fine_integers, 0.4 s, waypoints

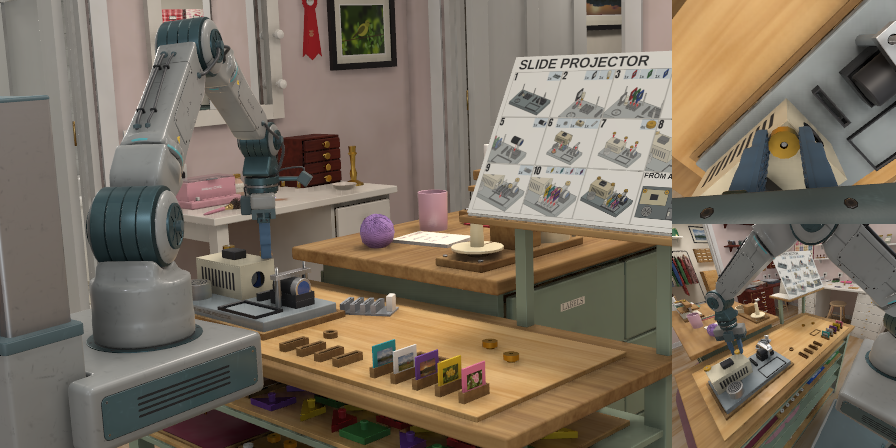R 585 277 124, 0 0 -100, -70 -71 0, 25. Base. Camera -791 -1128 505, 74 65 -17, 65 -75 -5
58502,27677,12413,-29029,11972,54,2484,0,0,0

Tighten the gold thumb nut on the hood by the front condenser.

58418,27797,12494,-20602,23689,33,3984,4,1,2
